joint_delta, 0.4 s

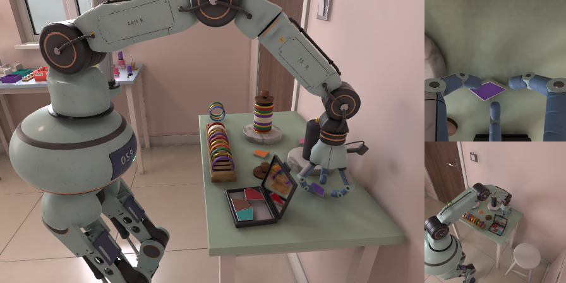R joints -2 62 64 -1 47 100, 617 18 13, -1 -1 -100, -13 -99 1, 47, tips 0 -32 133, 28 16 132, -27 16 132. Torso joints 287. Base. Camera 480 -665 494, -20 86 -46, 98 22 -2

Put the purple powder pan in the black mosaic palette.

R500511495500493500501t500500500i500500500m500500500 B500500500
